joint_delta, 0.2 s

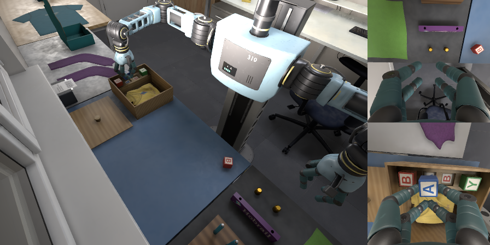R joints 97 102 -95 115 -91 93 15, 343 -471 110, 0 -1 -100, -100 3 0, 28, tips 19 -22 130, 19 22 131, -19 4 131, -19 -7 131. L joints 101 93 -78 119 -79 110 -69, 348 405 222, 1 0 -100, -11 -99 0, 26, tips 19 21 131, 19 -21 131, -19 -21 131, -19 21 131. Torso joints 597. Base. Camera 741 259 716, -48 -41 -78, -69 73 4

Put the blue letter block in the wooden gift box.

R493502497500495487542485t500514496i500476490m500479488r500520489 Lt500499500i500500500m500500500r500501500 B500500500
